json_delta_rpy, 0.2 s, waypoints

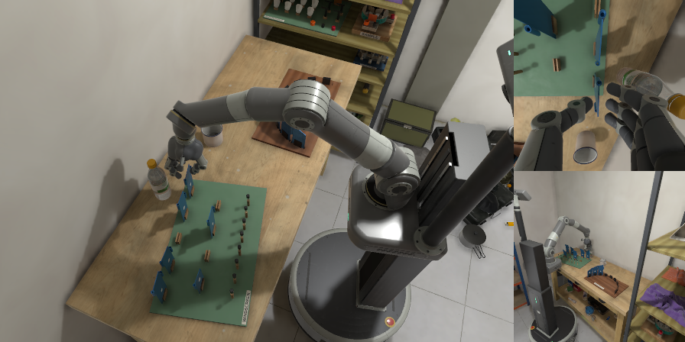R 727 -37 175, 13 0 -99, 99 1 13, 22, tips 0 -24 176, 30 21 178, 0 21 178, -30 22 178. Base. Camera 361 697 1338, 9 -55 -83, -99 -15 0

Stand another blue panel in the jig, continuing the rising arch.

{"arm": {"position": {"x": 1.3, "y": -0.8, "z": -17.1}, "rotation": {"roll": 0.0, "pitch": -0.1, "yaw": 0.0}, "grip": 0.08, "thumb": {"thumb_x": 0.0, "thumb_y": 5.0, "thumb_z": 0.0}, "index": {"index_x": 0.0, "index_y": -6.0, "index_z": 0.0}, "middle": {"middle_x": 0.0, "middle_y": -6.0, "middle_z": 0.0}, "ring": {"ring_x": 0.0, "ring_y": -4.0, "ring_z": 0.0}}, "base": {"forward": 0.1, "left": 0.0, "turn_left": 0.0}}
